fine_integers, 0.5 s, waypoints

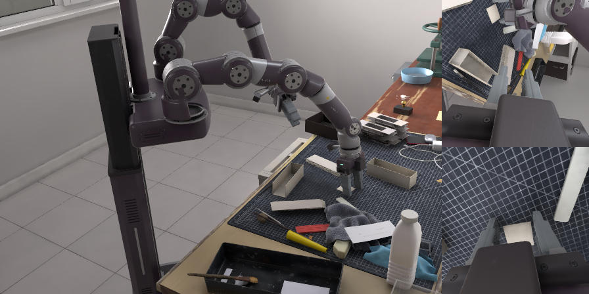R 590 -229 14, 7 -12 -99, -86 -51 0, 54. L 449 -52 212, 22 -79 -57, -12 -61 79, 25. Camera -41 -1444 858, 14 88 -45, 98 -19 -7
58978,-22946,1384,26653,-15151,1881,5390,44916,-5184,21244,21998,-104,3061,2487

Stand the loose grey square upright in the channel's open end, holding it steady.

58935,-22938,1158,26754,-14972,1766,4715,45007,-5192,21207,22103,-99,3013,2487
